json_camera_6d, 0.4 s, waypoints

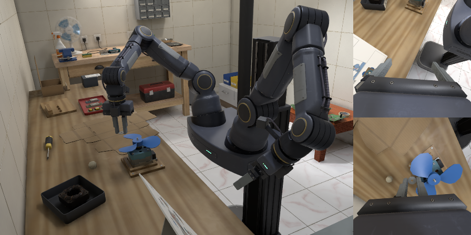R -221 51 1195, 5 92 38, 98 2 -17, 23. L 203 156 811, -42 55 72, 71 -30 64, 110. Base. Camera 640, -5 -92 -38
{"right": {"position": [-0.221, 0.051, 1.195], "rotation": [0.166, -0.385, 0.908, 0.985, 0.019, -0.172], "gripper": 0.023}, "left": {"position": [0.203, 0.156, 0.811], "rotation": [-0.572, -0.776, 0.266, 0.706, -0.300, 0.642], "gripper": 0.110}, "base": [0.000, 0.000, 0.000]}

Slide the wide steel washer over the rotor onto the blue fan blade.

{"right": {"position": [-0.158, 0.056, 1.169], "rotation": [0.165, -0.386, 0.908, 0.985, 0.014, -0.173], "gripper": 0.019}, "left": {"position": [0.203, 0.156, 0.811], "rotation": [-0.572, -0.776, 0.266, 0.706, -0.301, 0.641], "gripper": 0.110}, "base": [0.000, 0.000, 0.000]}
